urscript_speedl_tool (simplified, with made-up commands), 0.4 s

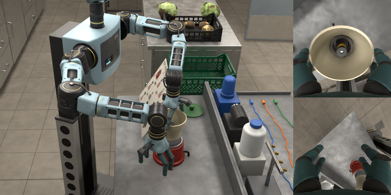R 56 974 1039, 0 100 0, -80 0 59, 90, tips 18 -53 131, 19 53 131, -19 53 131, -19 -53 131. L 140 1056 1432, 0 100 0, -49 0 -87, 112, tips 19 78 123, 19 -81 122, -19 -82 121, -19 79 123. Base. Camera 1292, 1 55 84, 100 -2 0

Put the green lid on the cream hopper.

right: speedl(in_tool([0.001, 0.000, 0.000, 0.00, 0.00, 0.00]), a=5)
right: rq_move(49)
right: set_thumb([0.000, 0.000, 0.000])
right: set_index([0.000, 0.000, 0.000])
right: set_middle([0.000, 0.000, 0.000])
right: set_ring([0.000, 0.000, 0.000])
left: speedl(in_tool([-0.006, -0.085, -0.092, 0.01, -0.01, -0.08]), a=5)
left: rq_move(0)
left: set_thumb([0.000, 0.020, -0.013])
left: set_index([0.000, -0.014, -0.009])
left: set_middle([0.000, -0.011, -0.007])
left: set_ring([0.000, 0.018, -0.012])
set_base([0.000, 0.000, 0.000])
